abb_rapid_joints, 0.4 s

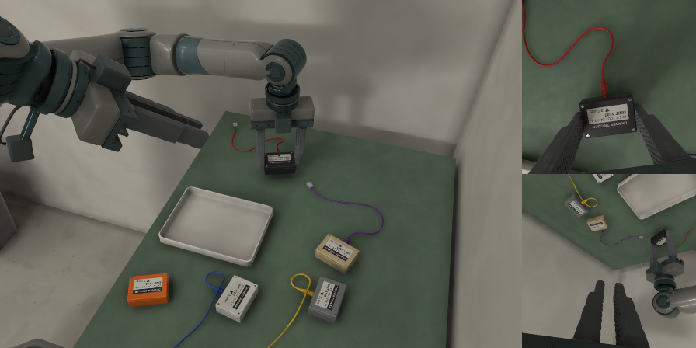R joints 118 -5 -90 105 -114 63 -101, 516 300 360, 54 54 -65, -71 71 0, 14. L joints 40 66 -30 86 71 -101 -60, 550 612 37, 0 0 -100, 93 38 0, 70. Torso joints 708. Camera 756 -126 758, -23 67 -70, 95 32 0
T_ROB_R: MoveAbsJ [117.5,-4.8,-90.0,105.3,-113.7,63.4,-100.8], vmax, fine, tool0;
T_ROB_R: g_MoveTo 14.2;
T_ROB_L: MoveAbsJ [40.3,66.3,-30.3,86.0,70.9,-100.7,-59.6], vmax, fine, tool0;
T_ROB_L: g_MoveTo 69.7;
Set_torso [707.6];

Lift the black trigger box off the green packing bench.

T_ROB_L: MoveAbsJ [57.8,64.3,-37.7,93.4,77.0,-113.2,-13.4], vmax, fine, tool0;
T_ROB_L: g_MoveTo 59.6;
